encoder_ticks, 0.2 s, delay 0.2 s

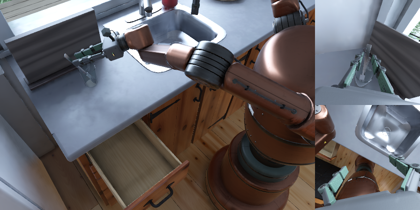R joints 155 71 -117 89 -45 101 -140, 479 -199 1222, 0 0 -100, 0 -100 0, 138. L joints 125 22 -123 74 51 -57 -64, 909 -28 1060, 92 16 -35, 18 -98 0, 32. Torso joints 270. Camera 520 662 1693, 7 -61 -79, -99 -11 0
3810,2856,722,3056,1541,3199,451,138,3470,2300,650,2892,2631,1398,1323,32,270

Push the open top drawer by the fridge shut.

3809,2856,721,3057,1541,3197,452,138,3515,2402,635,3089,2564,1369,1400,32,271
